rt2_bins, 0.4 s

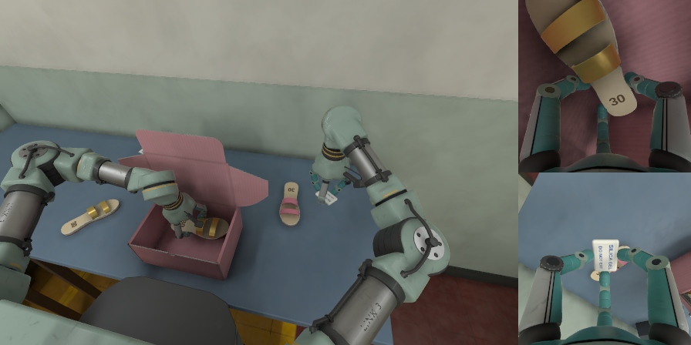R 565 -301 166, 0 0 -100, -32 95 0, 38, tips 0 -26 146, 25 15 146, -22 13 146. L 458 104 52, 21 0 -98, -98 -7 -21, 56, tips 0 41 147, 25 -17 145, -29 -22 145. Base. Camera 81 -241 721, 68 19 -71, 23 -97 -4

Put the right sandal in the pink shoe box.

0 128 128 128 128 128 128 214 128 128 128 128 128 128 128 128 128 128 128 111 128 128 128 182 128 128 128 128 128 128 128 128 128 128 128 128
